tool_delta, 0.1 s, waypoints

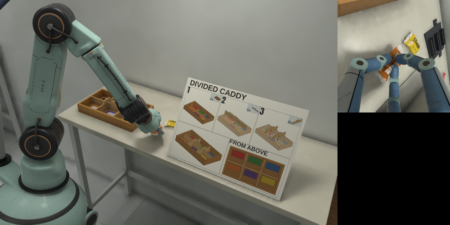R -43 751 1027, 25 74 62, 94 -34 3, 11, tips 0 -13 146, 11 6 145, -12 8 145. Base. Camera 1647, 0 55 83, 100 -1 0

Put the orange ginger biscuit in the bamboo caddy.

R505503493500500500499t500501500i500500500m501499499 B500500500
